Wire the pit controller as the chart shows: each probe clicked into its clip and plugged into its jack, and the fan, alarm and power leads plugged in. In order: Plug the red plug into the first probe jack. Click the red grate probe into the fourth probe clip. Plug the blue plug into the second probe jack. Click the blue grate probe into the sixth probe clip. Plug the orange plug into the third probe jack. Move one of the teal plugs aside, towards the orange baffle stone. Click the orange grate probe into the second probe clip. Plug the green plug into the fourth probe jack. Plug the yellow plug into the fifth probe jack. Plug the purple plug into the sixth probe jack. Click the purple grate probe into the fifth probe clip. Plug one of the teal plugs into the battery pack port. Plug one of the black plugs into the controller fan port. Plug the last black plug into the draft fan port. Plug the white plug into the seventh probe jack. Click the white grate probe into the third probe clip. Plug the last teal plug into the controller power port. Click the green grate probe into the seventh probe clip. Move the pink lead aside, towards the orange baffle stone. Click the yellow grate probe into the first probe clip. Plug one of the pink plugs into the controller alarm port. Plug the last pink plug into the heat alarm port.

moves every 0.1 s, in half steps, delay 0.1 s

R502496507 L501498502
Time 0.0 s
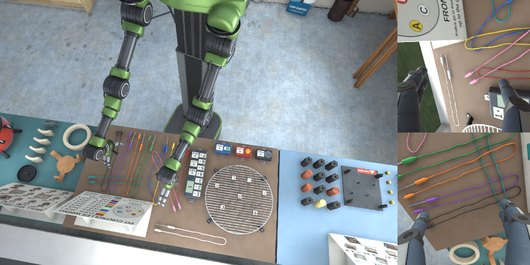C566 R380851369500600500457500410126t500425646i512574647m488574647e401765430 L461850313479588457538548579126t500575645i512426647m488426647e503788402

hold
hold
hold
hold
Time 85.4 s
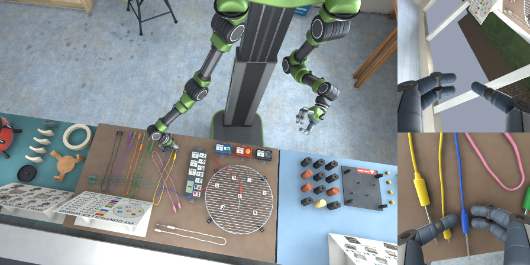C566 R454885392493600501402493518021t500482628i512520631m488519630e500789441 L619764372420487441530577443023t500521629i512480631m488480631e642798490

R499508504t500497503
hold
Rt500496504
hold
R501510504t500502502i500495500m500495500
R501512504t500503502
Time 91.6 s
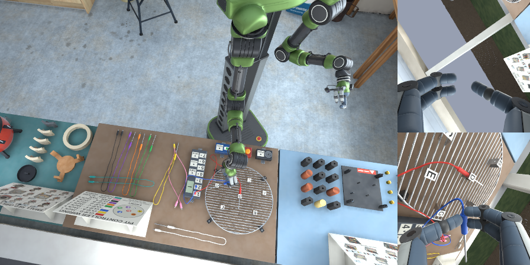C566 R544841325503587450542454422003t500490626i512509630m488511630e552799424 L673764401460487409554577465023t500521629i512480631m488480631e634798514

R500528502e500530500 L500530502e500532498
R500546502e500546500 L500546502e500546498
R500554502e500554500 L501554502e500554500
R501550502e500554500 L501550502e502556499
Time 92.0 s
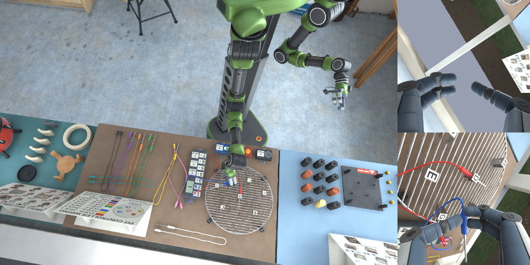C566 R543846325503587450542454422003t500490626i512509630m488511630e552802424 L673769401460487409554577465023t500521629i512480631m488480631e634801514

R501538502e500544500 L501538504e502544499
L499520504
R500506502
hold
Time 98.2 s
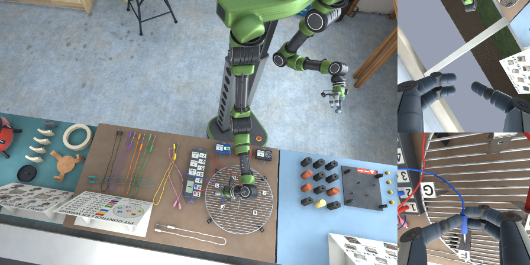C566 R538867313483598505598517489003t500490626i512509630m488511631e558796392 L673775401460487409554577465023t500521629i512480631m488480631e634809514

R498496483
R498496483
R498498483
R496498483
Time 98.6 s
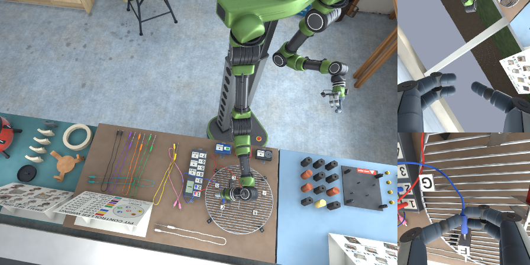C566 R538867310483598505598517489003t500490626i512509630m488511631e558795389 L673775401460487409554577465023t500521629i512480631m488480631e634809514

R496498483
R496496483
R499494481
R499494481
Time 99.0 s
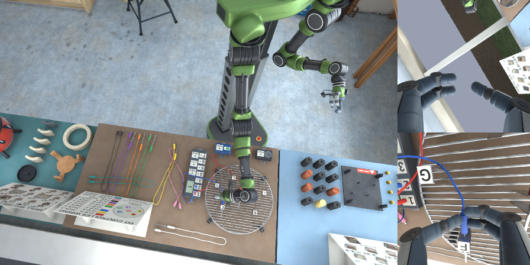C566 R537867308483598505598517489003t500490626i512509630m488511631e558792386 L673775401460487409554577465023t500521629i512480631m488480631e634809514

R498494483
R498494485
hold
hold
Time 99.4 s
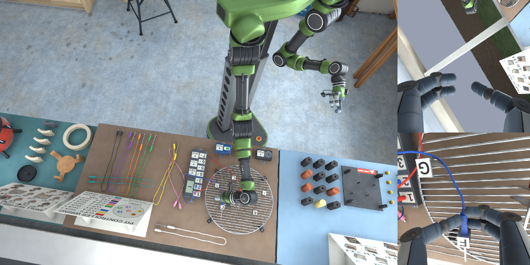C566 R537867306483598505598517489003t500490626i512509630m488511631e558790384 L673775401460487409554577465023t500521629i512480631m488480631e634809514

hold
hold
R499496496i500491495m500490494
R500498500t500504498i500495497m500494496
Rt500496502i500504500m500502499
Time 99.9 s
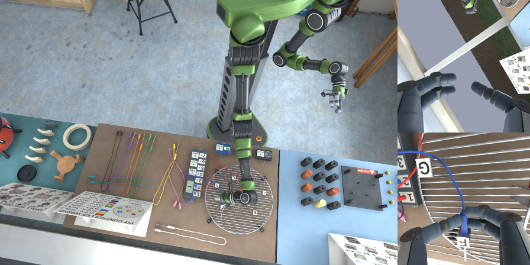C566 R537867306483598505598517489003t500490626i512509630m488511630e558790383 L673775401460487409554577465023t500521629i512480631m488480631e634809514

Rt500491503i500509501m500508500
Rt500490503i500510501m500509500
Rt500491503i500509501
Rt500496501i500504500m500503500
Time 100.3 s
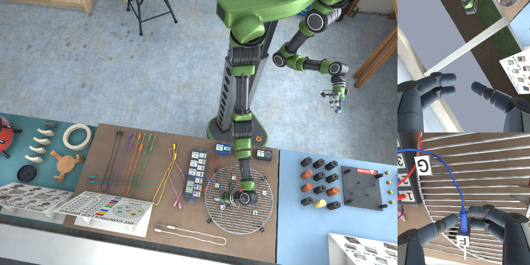C566 R537867305483598505598517489019t500481629i512517631m488518630e558790384 L673775400460487409554577465023t500521629i512480631m488480631e634809514

Rt500499500i500501500
Rt500501500
hold
R501498504
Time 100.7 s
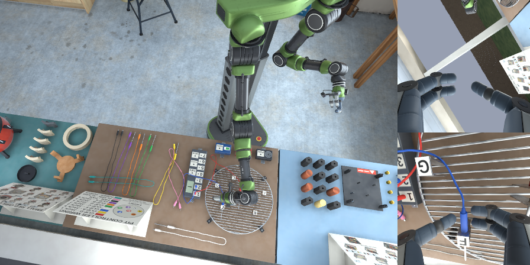C566 R537867306483598505598517489023t500479630i512520631m488519630e558790384 L673775401460487409554577465023t500521629i512480631m488480631e634809514

hold
hold
R501498504
hold
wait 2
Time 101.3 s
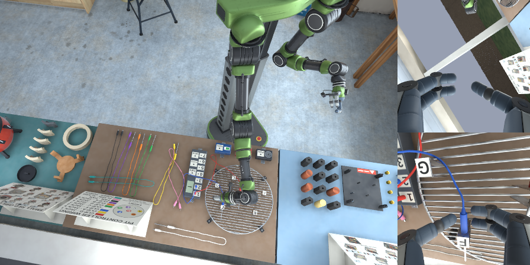C566 R537867306483598505598517489023t500480630i512520631m488519630e558791384 L673775401460487409554577465023t500521629i512480631m488480631e634809514

R501470502 L507480487495494519500
R501440504502500499500 L513460472490486541500
R506398518511494497500 L521436452484476572500
R507374539518488492500 L528426439481472598500
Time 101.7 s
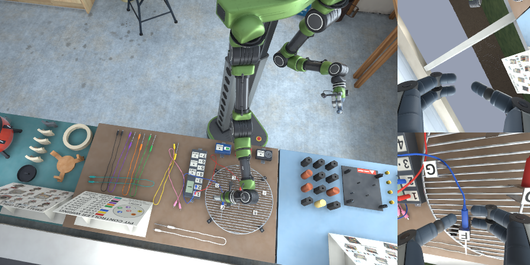C566 R537862306484598505598517490023t500480630i512520631m488519630e558792385 L674771398466479408546582465023t500521629i512480631m488480631e635809514

R504382580523486483500 L530432431481470615500
R496410619522486472500 L531448429485472624500
R488450652514490462500 L525476428489476629500
R481478669507494458500 L516502428495480631500
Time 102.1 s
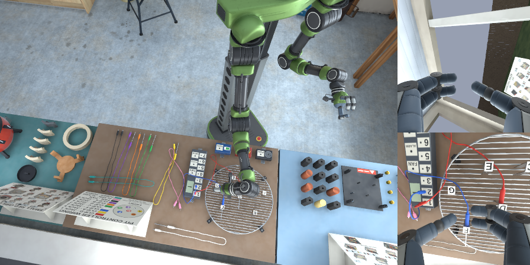C566 R538845319492599515600508498023t500480630i512520631m488519630e556798394 L680761386501459409496591459023t500521629i512480631m488480631e642811510

R485494670496498458500 L504532429500482628500
R492500661492500461500 L495552433506486621500
R498500630491500469500 L487556445508490599500
R501498593493500478500 L488550460508494572500
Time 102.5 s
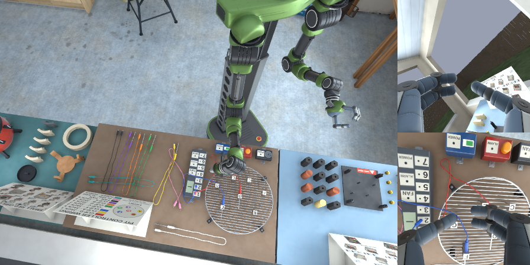C566 R536844345515598513599485500023t500480630i512520631m488519630e552808417 L681766374536472411443569455023t500521629i512480631m488480631e648812504

R503498554495500486500 L489532477507496543500
L495518488505498522500
L499506498502500509500
hold
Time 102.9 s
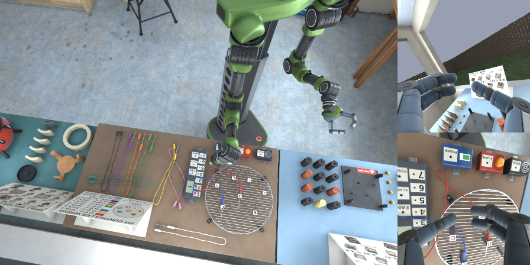C566 R536843353522597511597478501023t500480630i512520631m488519630e551811429 L680771370543484411429554456023t500521629i512480631m488480631e649812501

hold
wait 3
L501498504
R500500500
hold
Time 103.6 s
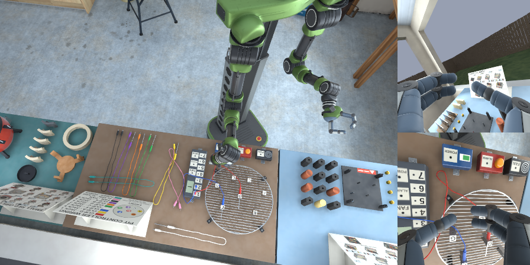C566 R536843353522597511597477500023t500480630i512520631m488519630e551811429 L680771370543485411428553456023t500521629i512480631m488480631e649812501

hold
R500498502
L501500502
hold
B500498498
B500493492
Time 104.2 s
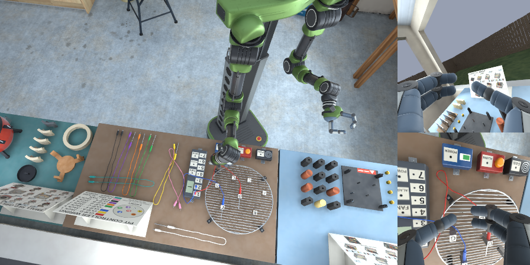C566 R536844353522597511597477500023t500480630i512520631m488519630e551811429 L680771370543485411428553456023t500521629i512480631m488480631e649812501

B501486483
B501479473
B500471465
B500464457
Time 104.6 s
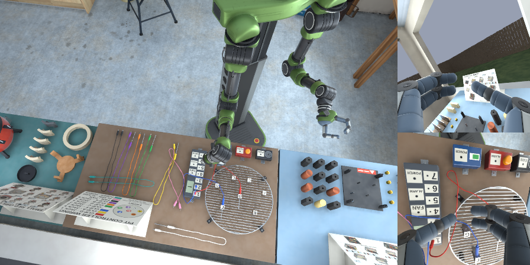C566 R523843354523597509597478494023t500480630i512520631m488519630e544811428 L668772362538485409425553460023t500521629i512480631m488480631e645812495

L491496502 B500458449
B500453441
B500448435
B499444430
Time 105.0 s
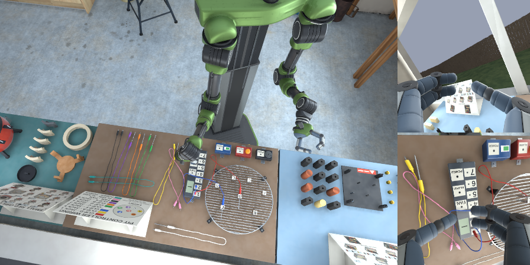C566 R484843358524597506595478479023t500480630i512520631m488519630e520811429 L629771343522485404420553473023t500521629i512480631m488480631e630812479

B499441426
B498438423
B498436420
B498435419
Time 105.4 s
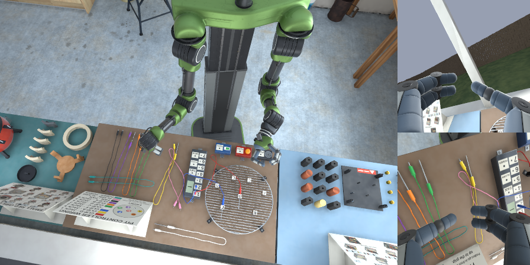C566 R434844375525597500588478458023t500480630i512520631m488519630e486811435 L572771327500485401416553492023t500521629i512480631m488480631e604812461

B499435419
B499436420
B498438422
B498440425
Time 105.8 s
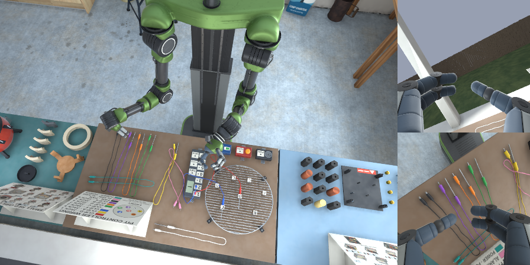C566 R386844405524597494575477438023t500480630i512520631m488519630e450811451 L507771325476485404416553512023t500521629i512480631m488480631e571812447

B499443430
B500448435
B500453441
B500458447
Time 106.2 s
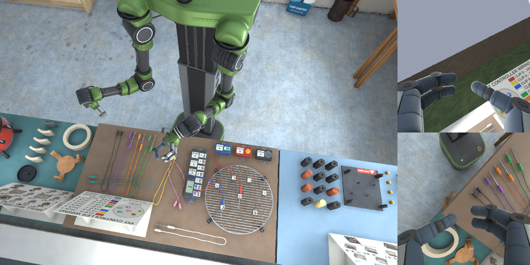C566 R351844440523597489561477424023t500480630i512520631m488519630e423811472 L454771337457485411421553529023t500521629i512480631m488480631e541812442

B500464455
B500471464
B500478472
B501485481
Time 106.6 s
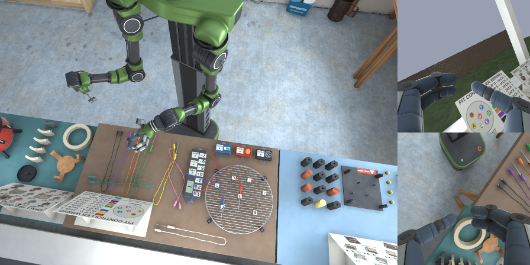C566 R334844464521597486550477417023t500480630i512520631m488519630e409811488 L423771349446485417425553539023t500521629i512480631m488480631e521812442

B501492490
hold
hold
hold
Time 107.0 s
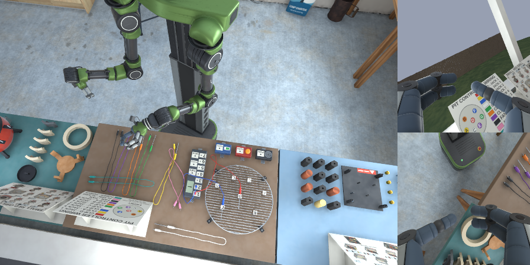C566 R331844469520597486548477415023t500480630i512520631m488519630e405811493 L417771351444485419426553541023t500521629i512480631m488480631e515812443

hold
hold
hold
hold
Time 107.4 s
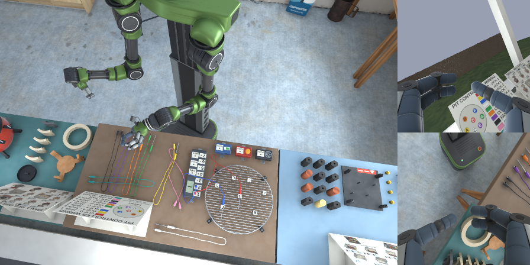C566 R331844469520597486548477415023t500480630i512520631m488519630e405811493 L417771351444485419426553541023t500521629i512480631m488480631e515812443

hold
hold
L501520513512500501500
L496546530529500501500
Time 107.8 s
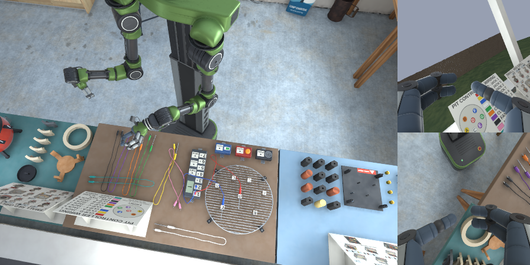C566 R331844469520597486548477415023t500480630i512520631m488519630e405811493 L417771351444485419426553541023t500521629i512480631m488480631e515812443

L489582551549500500500
L485610566566500500500
L483628576575498499500
L484636578579496498500
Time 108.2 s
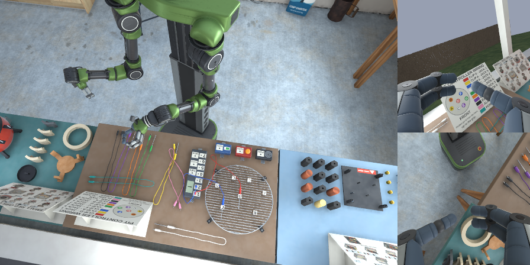C566 R331844469520597486548477415023t500480630i512520631m488519630e405811493 L415785359444507417426539554023t500521629i512480631m488480631e518812445

L483638580580492494500
L483640580579490491500
L483640580577486489500
L483640580576482486500
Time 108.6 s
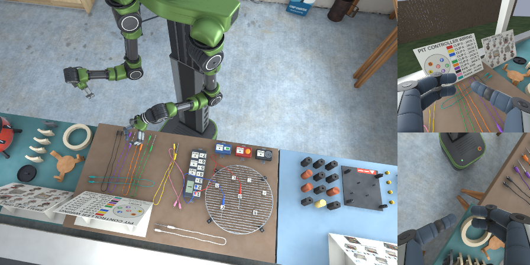C566 R331844469520597486548477415023t500480630i512520631m488519630e405811493 L412809372448544426424515563023t500521629i512480631m488480631e522811446

L483638582575478482500
L483638582573476480500
L483640582572472475500
L483640582571470473500
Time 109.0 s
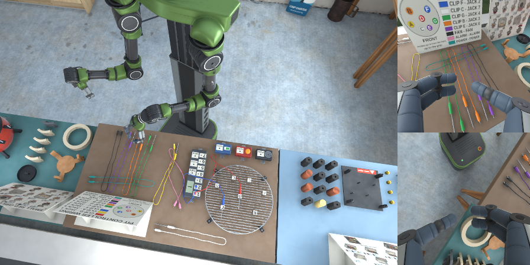C566 R331844469520597486548477415023t500480630i512520631m488519630e405811493 L409832385462575445417498555023t500521629i512480631m488480631e520812444

L483640582570466468500
L483638580567462466500
L483636580563458463500
L484628577557458461500
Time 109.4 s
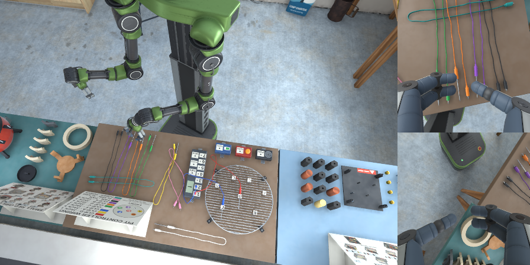C566 R331844469520597486548477415023t500480630i512520631m488519630e405811493 L406853397481593470408494539023t500521629i512480631m488480631e512812440

L488602561544464466500
L492574546531474475500
L497542526518484486500
hold
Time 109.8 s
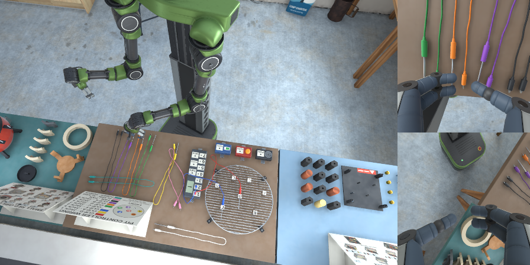C566 R331844469520597486548477415023t500480630i512520631m488519630e405811493 L404872409506600496402506518023t500521629i512480631m488480631e501811436

hold
L503500503
hold
hold
L502498500
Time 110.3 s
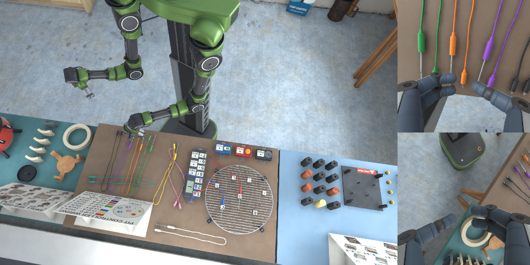C566 R331844469520597486548477415023t500480630i512520631m488519630e405811493 L404874410507600499402507516023t500521629i512480631m488480631e499811435

hold
L500498500
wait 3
L504506501
L505514503500502500500
L507526506
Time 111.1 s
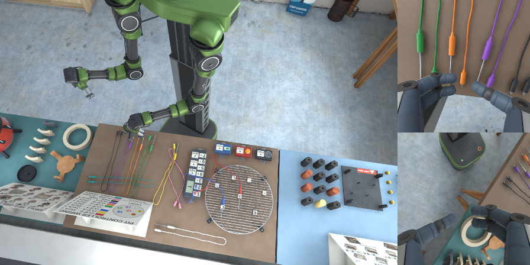C566 R331844469520597486548477415023t500480630i512520631m488519630e405811493 L404874410507600499402507516023t500521629i512480631m488480631e499811435

L509534506500504500500
L507540506
L507542504
L505538503
